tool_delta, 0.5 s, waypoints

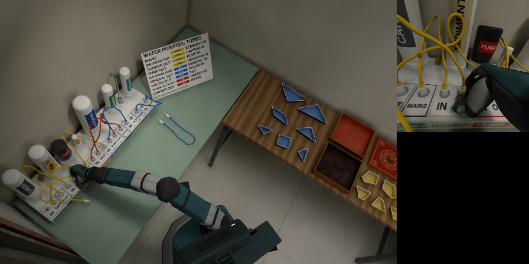R -452 1524 469, -45 84 -30, -58 -2 82, 12, tips 17 28 106, 17 66 107, 6 43 71. Base. Camera 1580, 10 89 45, 99 -11 0

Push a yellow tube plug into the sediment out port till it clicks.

R503499495500501501505t499497499i500503500m500501507 B500500500
